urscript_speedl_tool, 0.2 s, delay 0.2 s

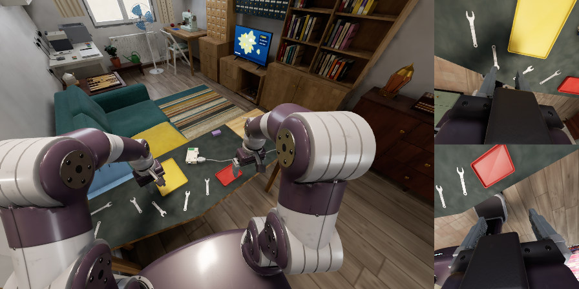R 121 534 364, 0 100 0, 94 0 34, 94. L -248 583 317, 1 100 -1, 79 0 61, 42. Base. Camera 717, 0 73 69, 100 0 0

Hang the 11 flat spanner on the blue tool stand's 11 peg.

speedl(in_tool([0.000, 0.000, 0.000, 0.00, 0.00, 0.00]), a=5) # right
rq_move(0) # right
speedl(in_tool([0.009, -0.032, 0.136, 0.01, -0.02, -0.28]), a=5) # left
rq_move(140) # left
set_base([0.000, 0.000, 0.00])
